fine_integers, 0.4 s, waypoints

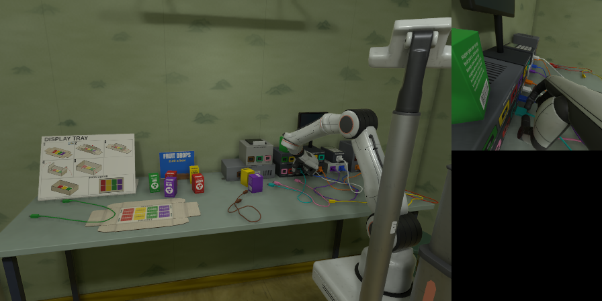R 757 -54 850, 43 -1 -90, -4 -100 -1, 4, tips 24 47 154, 28 82 157, 9 64 89, -14 61 79, -32 60 72. Base. Camera -563 670 1391, 94 -21 -27, -21 -98 1
75729,-5447,84970,30602,-695,6918,444,2420,4724,15370,2817,8186,15690,910,6410,8854,-1417,6135,7890,-3151,5951,7194,0,0,0

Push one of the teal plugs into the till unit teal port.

75945,-5367,84987,30620,-649,6896,0,2993,7215,14085,3043,5862,14263,912,6408,8865,-1433,6134,7851,-3083,5953,7234,0,0,0
